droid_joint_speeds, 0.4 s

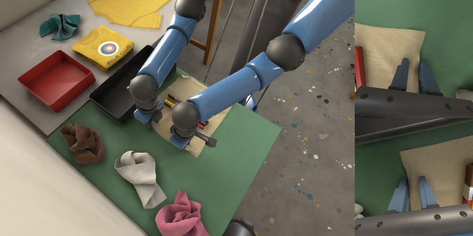R joints -12 20 68 0 -89 -79, 542 -120 813, -1 0 -100, -100 0 1, 24. L joints -22 26 59 1 -86 -68, 541 26 813, -2 0 -100, 100 0 -2, 24. Torso joints 748. Base. Camera 763 158 1503, -38 -28 -88, -60 80 1

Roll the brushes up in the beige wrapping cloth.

[0.00, -0.03, 0.04, 0.00, -0.03, 0.00, 0.83, -0.01, -0.04, 0.06, 0.00, -0.02, 0.01, 0.83, 0.000, 0.000, 0.000, 0.000]
